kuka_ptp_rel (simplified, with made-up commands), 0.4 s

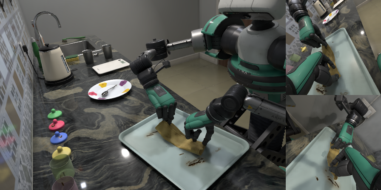R joints 91 38 -74 99 108 -72 -45, 468 -16 51, 0 1 -100, -21 98 1, 0, tips 14 38 125, 16 52 126, 6 44 68, -10 42 60, -21 40 54. L joints 63 62 -53 131 78 -65 1, 420 99 18, 0 -1 -100, -49 87 -1, 10, tips 15 -29 124, 16 -64 125, 6 -44 75, -10 -40 66, -22 -39 60. Torso joints 181. Camera 771 584 521, -30 -83 -47, -91 40 -13

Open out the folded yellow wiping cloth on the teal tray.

R: PTP_REL {A1 0.02, A2 -0.05, A3 0.00, A4 -0.11, A5 0.02, A6 -0.04, A7 -0.04}
R: GRIP(0.1)
L: PTP_REL {A1 -0.10, A2 0.02, A3 -0.05, A4 -0.09, A5 -0.04, A6 0.11, A7 -0.13}
L: GRIP(9.8)
